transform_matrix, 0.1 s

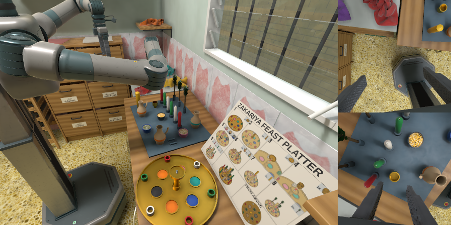R 613 -64 163, 0 0 -100, -98 -17 0, 52. L 415 197 325, 0 0 -100, 0 -100 0, 128. Base. Camera 204 -938 633, 42 70 -57, 86 -51 0
right matrix: 0.174 -0.985 0.000 0.613 -0.985 -0.174 -0.003 -0.064 0.003 0.001 -1.000 0.163; gripper: 0.052
left matrix: 1.000 0.001 -0.002 0.415 0.001 -1.000 0.000 0.197 -0.002 0.000 -1.000 0.325; gripper: 0.128
base: 0.000 0.000 0.000

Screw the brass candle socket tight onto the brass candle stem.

right matrix: 0.174 -0.985 0.000 0.614 -0.985 -0.174 -0.004 -0.065 0.003 0.001 -1.000 0.159
